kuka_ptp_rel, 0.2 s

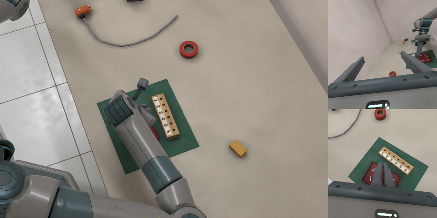R joints 71 42 -81 137 -129 80 75, 523 -86 69, 42 31 -85, 34 -93 -16, 6. L joints 41 31 13 93 -75 90 -58, 656 295 320, 33 -94 -7, -91 -30 -29, 128. Torso joints 645. Camera 168 -772 1514, 25 40 -88, 86 -51 1

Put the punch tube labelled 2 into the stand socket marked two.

R: PTP_REL {A1 -3.38, A2 2.79, A3 -0.09, A4 1.80, A5 -8.50, A6 -5.57, A7 -2.84}
R: GRIP(0.0)
